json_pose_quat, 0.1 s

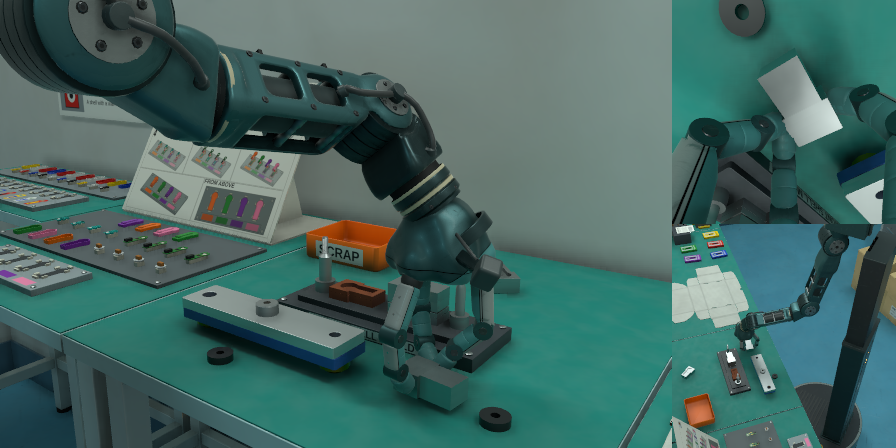R 404 164 25, -1 -1 -100, -93 36 1, 20, tips 0 -6 149, 37 22 152, -5 3 150. Base. Camera 246 -392 313, 11 96 -25, 99 -11 0
{"arm": {"position": [0.404, 0.164, 0.025], "rotation": [0.008, 0.564, -0.826, 0.000], "gripper": 0.020, "thumb": [0.000, -0.006, 0.149], "index": [0.037, 0.022, 0.152], "middle": [-0.005, 0.003, 0.150]}, "base": [0.000, 0.000, 0.000]}

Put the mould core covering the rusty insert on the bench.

{"arm": {"position": [0.404, 0.164, 0.024], "gripper": 0.034, "thumb": [0.000, -0.022, 0.152], "index": [0.060, 0.035, 0.150], "middle": [-0.019, 0.011, 0.152]}}
